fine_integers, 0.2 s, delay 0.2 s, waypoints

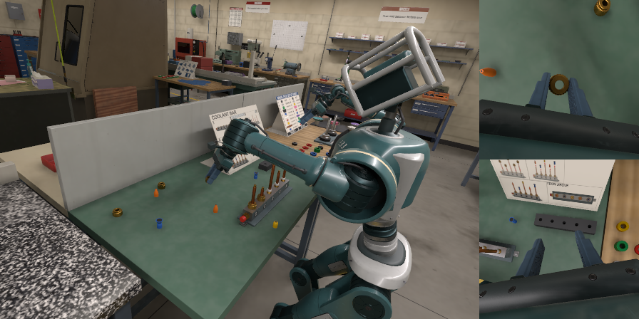R 400 -405 264, 58 21 -79, 35 -94 1, 50. L 573 109 71, 33 38 -86, 76 -65 0, 29. Base. Camera 16 833 586, 46 -78 -42, -83 -54 10
40025,-40463,26445,-28270,-5177,-9791,5008,57343,10890,7074,-25778,-11897,-6992,2900,0,0,0

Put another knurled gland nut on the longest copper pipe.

39983,-40372,26457,-28311,-5167,-9772,4928,57343,10890,11674,-25847,-11970,-6813,25,-96,0,0
